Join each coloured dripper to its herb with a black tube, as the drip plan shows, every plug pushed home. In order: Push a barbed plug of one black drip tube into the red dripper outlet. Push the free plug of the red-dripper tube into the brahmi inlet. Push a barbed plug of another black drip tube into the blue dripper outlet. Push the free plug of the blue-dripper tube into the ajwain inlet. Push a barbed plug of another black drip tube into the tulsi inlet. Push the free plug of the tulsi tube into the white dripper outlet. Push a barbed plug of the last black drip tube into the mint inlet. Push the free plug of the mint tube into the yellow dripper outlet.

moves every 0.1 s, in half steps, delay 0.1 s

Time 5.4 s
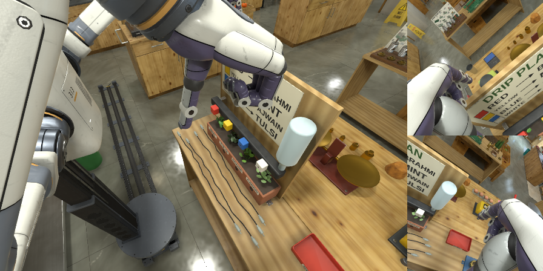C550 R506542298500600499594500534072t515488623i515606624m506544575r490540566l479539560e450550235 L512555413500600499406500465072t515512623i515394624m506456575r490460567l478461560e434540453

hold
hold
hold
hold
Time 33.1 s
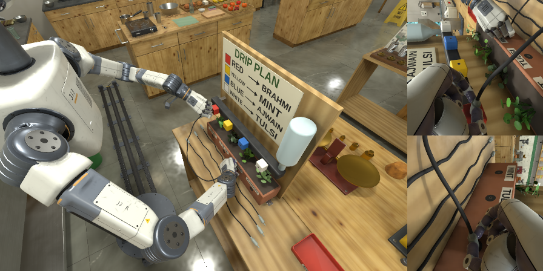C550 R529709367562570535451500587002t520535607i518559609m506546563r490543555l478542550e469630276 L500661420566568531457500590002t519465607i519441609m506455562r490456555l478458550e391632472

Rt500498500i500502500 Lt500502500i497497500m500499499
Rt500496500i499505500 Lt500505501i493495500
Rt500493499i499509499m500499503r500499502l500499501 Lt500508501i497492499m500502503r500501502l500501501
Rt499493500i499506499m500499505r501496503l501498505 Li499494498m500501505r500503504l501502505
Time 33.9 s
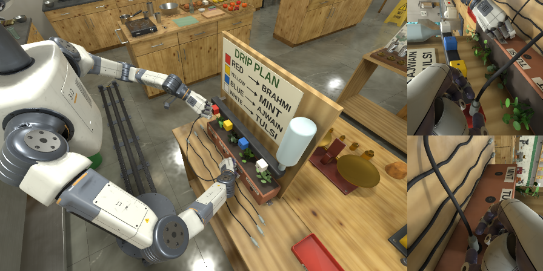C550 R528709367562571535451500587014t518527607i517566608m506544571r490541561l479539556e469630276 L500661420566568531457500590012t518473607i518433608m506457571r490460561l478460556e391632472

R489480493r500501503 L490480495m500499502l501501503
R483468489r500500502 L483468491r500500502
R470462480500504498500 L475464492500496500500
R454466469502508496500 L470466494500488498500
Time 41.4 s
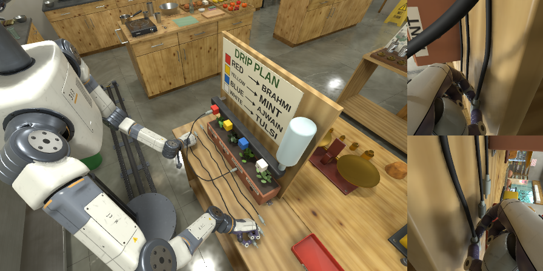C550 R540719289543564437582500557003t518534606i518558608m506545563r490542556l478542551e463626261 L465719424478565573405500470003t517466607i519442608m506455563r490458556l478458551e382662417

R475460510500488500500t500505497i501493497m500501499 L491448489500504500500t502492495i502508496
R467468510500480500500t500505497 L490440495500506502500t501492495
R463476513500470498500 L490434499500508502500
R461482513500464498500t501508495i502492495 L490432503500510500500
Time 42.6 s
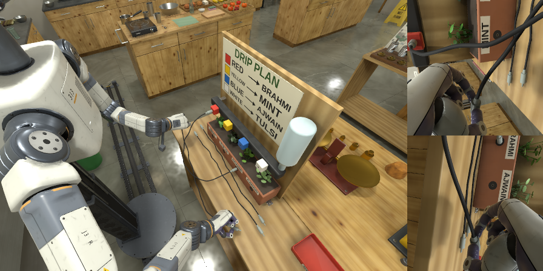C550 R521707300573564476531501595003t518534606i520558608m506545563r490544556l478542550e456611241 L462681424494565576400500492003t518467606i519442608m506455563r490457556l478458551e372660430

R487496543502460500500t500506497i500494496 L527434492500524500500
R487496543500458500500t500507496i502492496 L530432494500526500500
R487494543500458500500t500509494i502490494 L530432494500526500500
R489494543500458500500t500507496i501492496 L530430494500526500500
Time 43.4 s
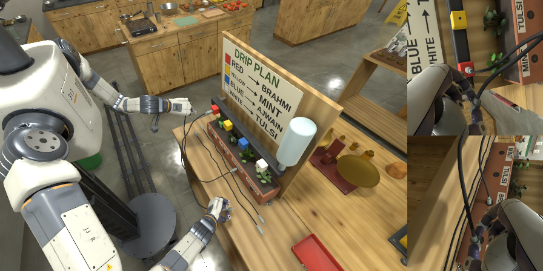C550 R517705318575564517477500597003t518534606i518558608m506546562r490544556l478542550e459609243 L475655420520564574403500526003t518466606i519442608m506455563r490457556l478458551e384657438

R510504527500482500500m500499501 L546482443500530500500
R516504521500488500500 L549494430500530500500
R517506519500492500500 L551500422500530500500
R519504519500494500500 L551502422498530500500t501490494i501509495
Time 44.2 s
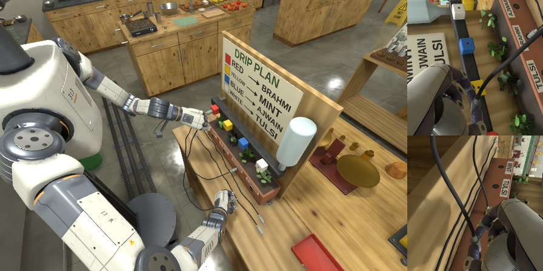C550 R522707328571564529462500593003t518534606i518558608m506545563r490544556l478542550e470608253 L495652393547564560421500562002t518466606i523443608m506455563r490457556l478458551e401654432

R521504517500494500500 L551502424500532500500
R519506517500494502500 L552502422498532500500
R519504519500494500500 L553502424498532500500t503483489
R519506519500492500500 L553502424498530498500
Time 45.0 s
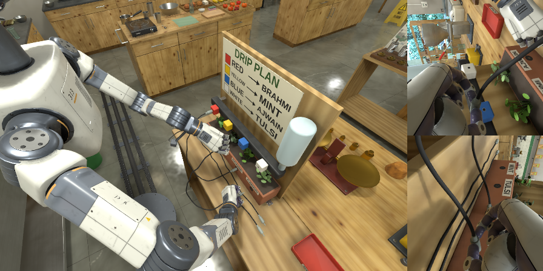C550 R530709335568565535454500589003t518534606i518558608m506545563r490544556l478542550e478608264 L516653364567565537451500587002t517466606i520442609m506455563r490457556l478458551e419646423

R523502514498496504500 L530530502496508504500
R523500512496496504500 L525530512496506504500
R519502509496496504500 L519524513498504504500t503487492i501514491
R515500507 L515516509498502502500t502491495i500509494m500499499r499499499
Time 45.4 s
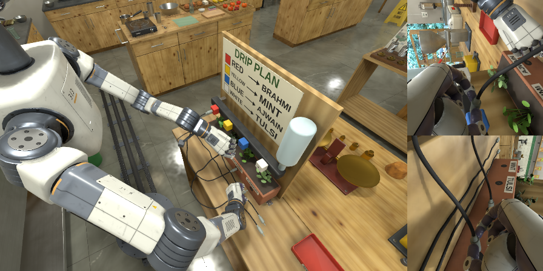C550 R535709337565567536451500587003t518534606i518558608m506545563r490544556l478542550e481608271 L522659364567567533456500590002t517466606i520442609m506455563r490457556l478458551e422644423

L506508504t502493496i499508495
R502500500
Li502508496
hold
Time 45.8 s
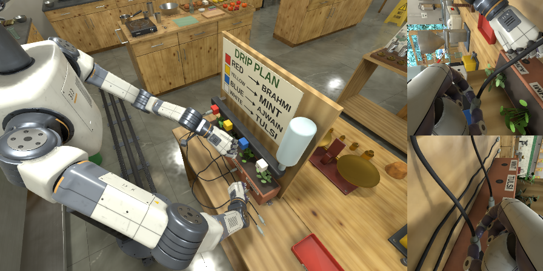C550 R536709338564568536451500587003t518534606i518558608m506545563r490544556l478542550e482607273 L523661364566568532456501590003t519466607i518442608m506454562r490457555l478458551e423643424

hold
hold
hold
hold
R506500502 L510500503498502504500
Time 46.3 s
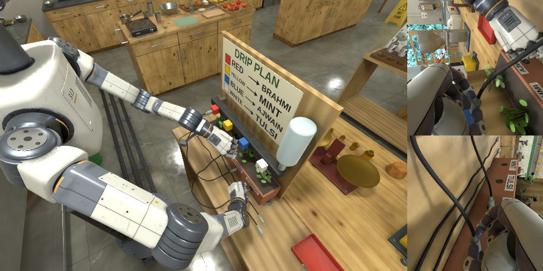C550 R536709338564568536451500587003t518534606i518558608m506545563r490544556l478542550e482607273 L523661364566568532456501590003t519466606i519442608m506454562r490457555l478458551e423643424

R512500503 L519500507497502508500
R510500505 L517498507
R506500504 L508500503
R506500504 L506500504
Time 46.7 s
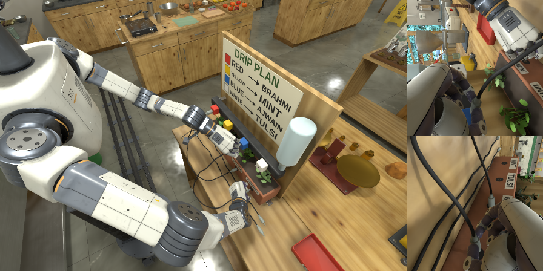C550 R538709338564568536451500587003t518534606i518558608m506545563r490544556l478542550e483608275 L526661365564571530457500590003t519466606i519442608m506454562r490457555l478458551e425641425

R510498505 L508500505
R513500507t499505497i502493496 L511500507
R512500505 L511500507
Rt499506496i502492495 Lt501491496i501509496m500501501
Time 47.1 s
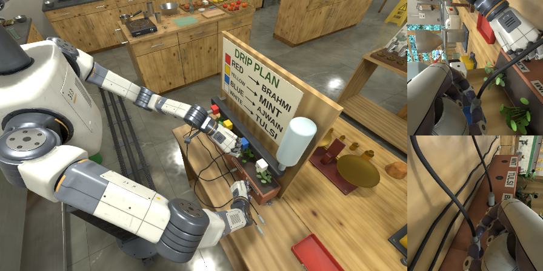C550 R539709339564568536451500587003t518534606i518558608m506545563r490544556l478542550e483608277 L527661366564571530457500590003t519466606i519442608m506454562r490457555l478458551e426640425

Rt499508496i501490495 Lt500490495i501510495
Rt499510495i501489494 Lt500488493i501512493
Rt500512494i502487493 Lt500486492i502513492
Rt500513492i503486491 Lt500484491i503515491
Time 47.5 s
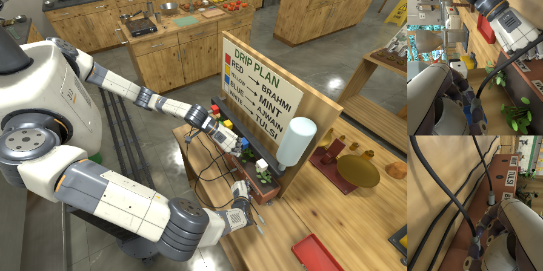C550 R540709339564568536451500587003t518534606i519558608m506545563r490544556l478542550e484608277 L527661366564571530457500590003t519466606i518442608m506455563r490457555l478458551e426640425

Rt500515491i503484490 Lt501483490i504516490
R506500504
hold
Lt501480488i504518488r500500501
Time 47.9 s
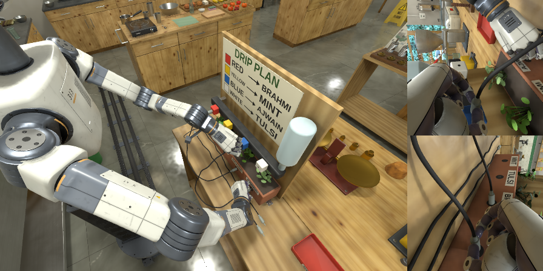C550 R540709339564568536451500587003t518534606i520558608m506545563r490544556l478542550e484608277 L527661366564571530457500590003t519466606i518442608m506455563r490457555l478458551e426640425

L504502506t502474481i506524482
L507502508t502473480i506525481
Lt502472479i506526480
L509502509
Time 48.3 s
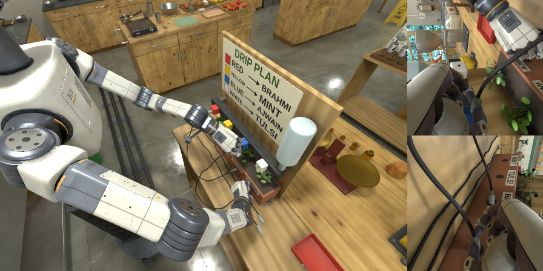C550 R540709339564568536451500587003t518534606i520558608m506545563r490544556l478542550e484608277 L527661366564571530457500590002t520466606i518442608m506455563r490457556l478458551e426640425

L511502511
L513502511
L515504513
L513504513
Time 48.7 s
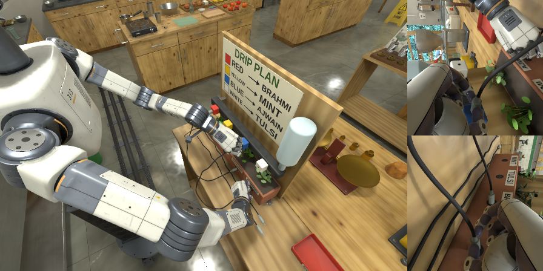C550 R540709339564568536451500587003t518534606i520558608m506545563r490544556l478542550e484608277 L528661367564571530457500590002t520465607i519442608m506455563r490457556l478458551e427640425

L515504515
L517504517
R504502506500500502500 L517504517
L519504519
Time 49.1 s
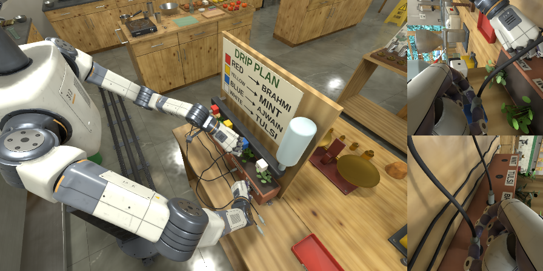C550 R540709339564568536451500587003t517534606i520558608m506545563r490544556l478542550e484608277 L528661367564571530458501591002t520465606i519442608m506455563r490457556l478458551e427639425

L522504520i506527478r500500499
L524504520
L524506520
Rt502515491 L524506520
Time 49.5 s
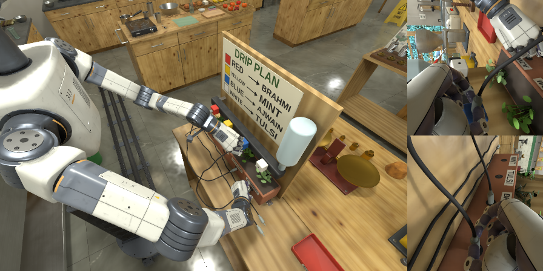C550 R540709339564568536451500587003t517534606i520558608m506545563r490544556l478542550e484608278 L529660367564571530458501591002t521465606i519442608m506455563r490457556l478458551e427639425

L521506519
hold
L515504513
L509504507
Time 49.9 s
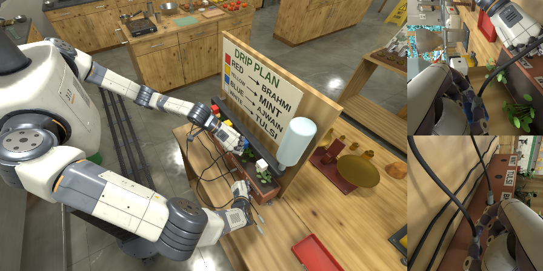C550 R539709339564568536451500587003t518534606i520558608m506545563r490544556l478542550e484608278 L530660368564571529458501591002t522465606i519442608m506455563r490457556l478458551e428638425

L506504506
hold
hold
hold
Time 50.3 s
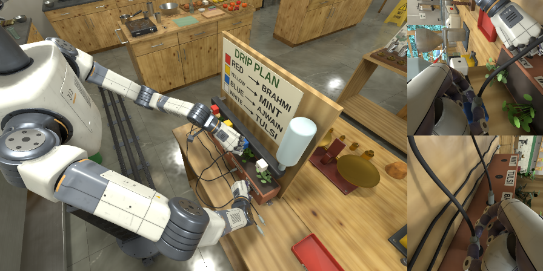C550 R540709339564568536451500587003t519534606i520558608m506545563r490544556l478542550e484608277 L530660367564571530457500590002t521465606i519442608m506455563r490457556l478458551e427639425

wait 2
R506502504
Rt502522486i503479484l500500501
R508502505t502525483i504476481
R510502505t503527481i505474479
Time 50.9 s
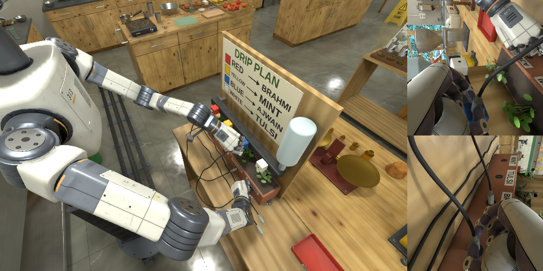C550 R540709339564568536451500587003t519534606i520558608m506545563r490544556l478542551e484608277 L530660367564571530457500590002t521465606i519442608m506455563r490457556l478458551e427639425

R512500505t503528481
R514500505t502528480l501500500
R514500505
R517500507
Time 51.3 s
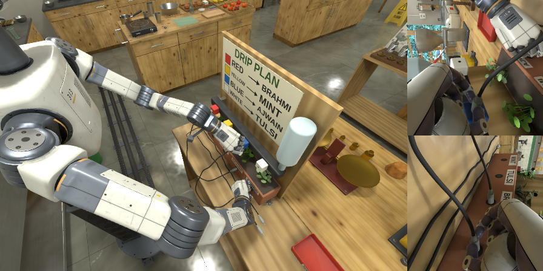C550 R540709340563568536451500587002t520534607i519558608m506545563r490544556l478542551e484608278 L530660367564571530457500590002t521465606i519442608m506455563r490457556l478458551e427639425

R519500507
R521500509
R523500508
R523498510
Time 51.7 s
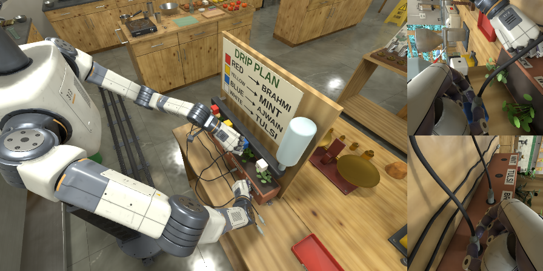C550 R541709340563568536451500587002t520534607i519558607m506545563r490544556l478542551e484609279 L530660367564570530457500590002t521465606i518442608m506455563r490457556l478458551e428639425

R525498510
R527498512
R525500510
R525498510
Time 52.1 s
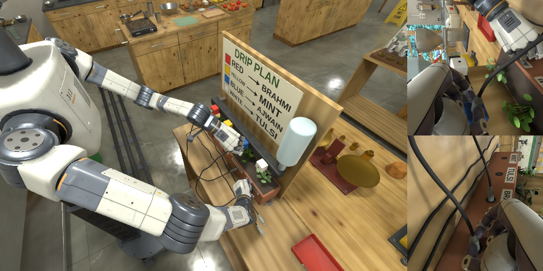C550 R542709341563569536450500587003t521534607i519558607m506545563r490544556l478542551e484609281 L530660367564571530457500590002t521465606i518442608m506455563r490457556l478458551e427639425

hold
hold
R517500507
R510500503
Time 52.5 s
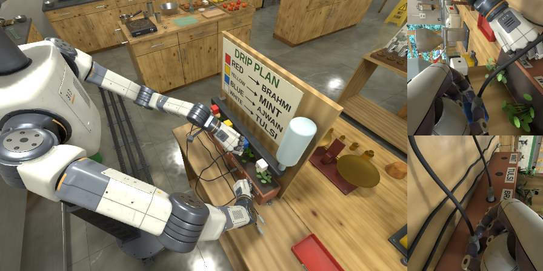C550 R542709341563569536450500587003t521534607i519558607m506545563r490544556l478542551e484609281 L530660367564570530457500590002t521465606i518442608m506455563r490457556l478458551e428639425

R508502503
hold
hold
R504500504 L504502506
R500500502 L502502504
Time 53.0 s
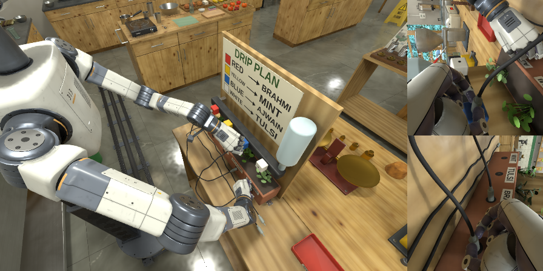C550 R542709341564568536451500587002t521534607i519558607m506545563r490544556l478542551e484609280 L530660367564571530457500590002t521465606i518442608m506455563r490457556l478458551e427639425

R496500500 L498502502
R494500500 L496500500
R494500500t501526480i506475482
Rt501527480i506475481 L496500500t501476483i506525482m500499499
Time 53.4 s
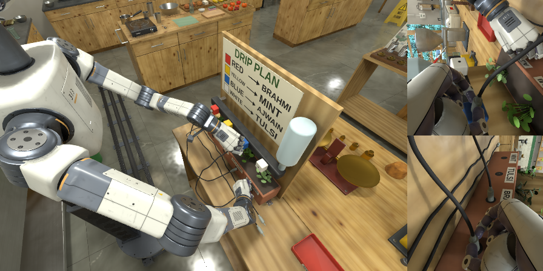C550 R542709341564568536451500587002t520534607i518558608m506545563r490544556l478542551e484608279 L530660367564571530457500590002t521465607i518442608m506455563r490457556l478458551e427639425

Rt502528478i507474479 Lt500480486i505521485m500499498r500499498l500499499
Lt500484490i504518489
Lt500482489i504519488r500500499
Rt500516490i503485491 Lt500490495i502510495
Rt499500500i500499500 Lt500499500i500501500m500500501r500500501
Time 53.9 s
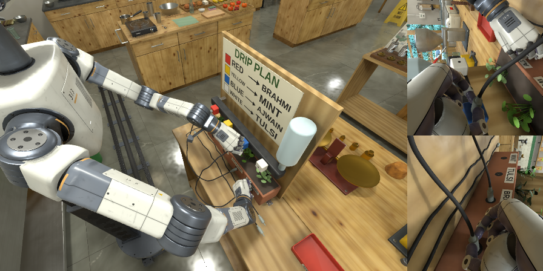C550 R542709341564568536451500587002t520534608i518557608m506545563r490544556l478542551e484608279 L529661367564571530457500590002t520466607i518442609m506454561r490456554l478457550e427639425

Rt500498500i500502500 Lt500502500i499498500l500501501
Rt500496500i499505500 Lt500504500i499496500
Rt500493500i499509499m500499503r500499502l500499501 Lt500508501i499492499m500501503r500502502l500501501
Rt498493499m500499506r500498506l501497503 Lt498506500i499492498m500501506r500501503l501502505
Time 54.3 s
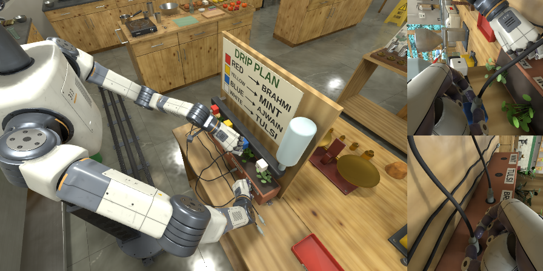C550 R541709341564568536451500587006t520531608i518559608m506545563r490544556l478542551e484608279 L529661367564571530457500590006t520468607i518439609m506454562r490456555l477458550e427639425

Rt498498499i500504500m500500506r500499504l500499504 Lt498502499i500496499r500502507l501501504
Rm500500506r500497504l500499503 Lm500500506r500502505l501501506
R498496498t499503499m500500505r500498504l500501504 L498496498t499499499i500501500m500500506r500503504l501501504
R494490496m500500504r500499505 L496490496i500501500m500501505r500501503l501501504
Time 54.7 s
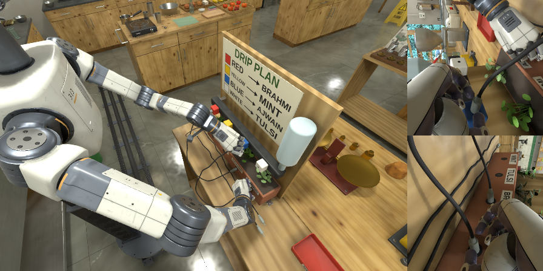C550 R541709341564568536451500587014t518526607i518567608m506544570r490541561l478540555e484608279 L529661368564571530457500590013t518472607i517433608m506456568r490459562l478460555e427639425

R489480493 L490478495m500501503l500500502
R483468489l500500501 L481468493r500500502
R473464482500502498500 L470462502500494500500r500500502l500500501
R458466471502508498500 L459468517500488500500
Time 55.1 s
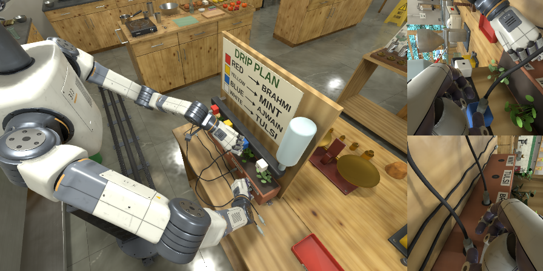C550 R539706339564568536451500587012t518528606i518567608m506544574r490540566l478540558e484604274 L527657367564571530457500590012t518472606i517434608m506457574r490460565l478461559e427639426

R441474458502514498500l501499501 L447476538502478498500
R428484445504520496500 L436486557504470498500
R425490437504524494500e412522390 L427494571504464498500
R431492435502528494500 L426500580504460498500
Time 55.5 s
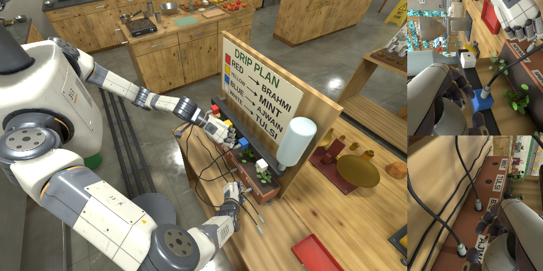C550 R529700332568567531459500591012t517528606i518567608m506544574r490540566l479539559e476601258 L517652374560570539446500584012t518472606i517434608m506457574r490460566l478461560e421644429

R451490439502532496500 L426500582504460498500
R472490444500534498500 L426500584504460498500
R492488448500536498500 L428502581504460498500e445522522
R501486452500536498500 L430502581504460500500
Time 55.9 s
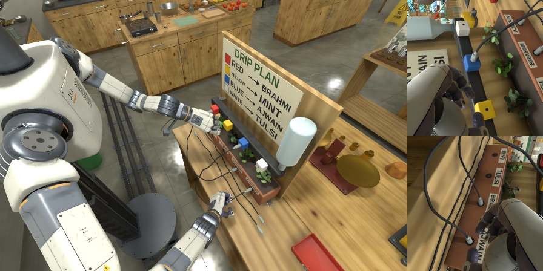C550 R518699319575565516479500598012t517528606i518567608m506544574r490540566l479539559e458606241 L502651390550568554426500567012t518472606i517434608m506457574r490460566l478461560e408650433

R505486452500538498500 L430502579504460500500
R507488451500540498500 L428502579504460498500
R511492455500540500500 L427510577506460498500
R515496463500540500500 L431524569504462500500
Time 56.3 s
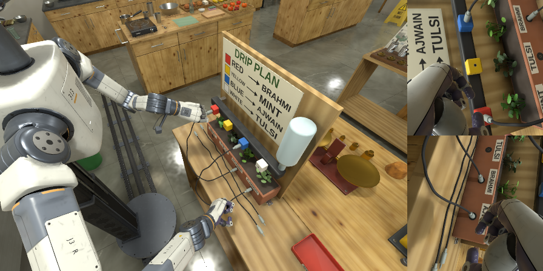C550 R519696309577564497505500600012t517528606i518567608m506544574r490540566l479539559e451606236 L487651406534566567411501546012t518472606i517434608m506457574r490460566l478461560e398653437

R524500472500540500500 L434546555504464500500
R533508484500540500500 L439570541502468500500
R542512493498540500500 L444586528502470502500e436512499
R544516499498540500500 L447592522500472502500e441510494
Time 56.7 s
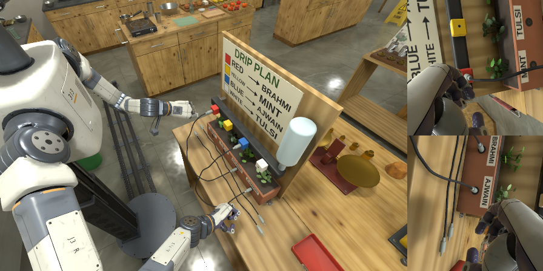C550 R523696302573564476531499595012t517528606i518567608m506544574r490540566l479539559e453607237 L473659418518565574403501523012t518472606i517434608m506457574r490460566l478461560e384656439

R546516501500540500500 L460592523500470500500e455508487
R546516501500540500500 L478590528500468500500
R548516501500538500500 L502582530502466500500
R548516501500538500500 L525578534500462502500
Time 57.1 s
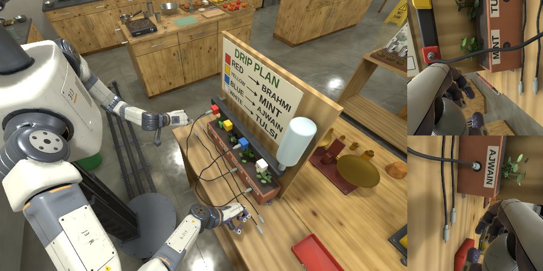C550 R531699301564564457556500583012t517528606i518567608m506544574r490540566l479539559e458614245 L465677423502565576400501502012t518472606i517434608m506457574r490460566l478461560e375658437

R548516501500540500500 L539574535500460502500
R548516501500540500500 L545574537500460500500
R548516501500538500500 L545570537500462500500
R544514499498536500500 L543566537500464500500
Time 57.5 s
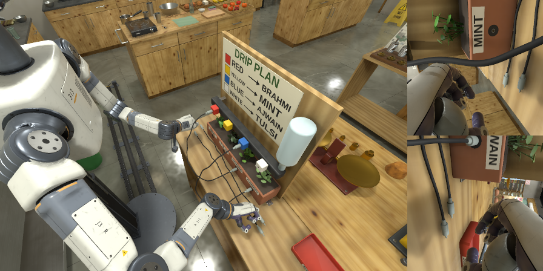C550 R541702300550565442576500565012t517528606i518567608m506544574r490540566l479539559e462621255 L470692430481564574403500476012t518472606i517434608m506457574r490460566l478461560e383660428

R538512499498532500500 L536556531498468500500
R528508500500522500500 L526542524500478498500
R516504501500514500500 L515526513500488498500
L506512506
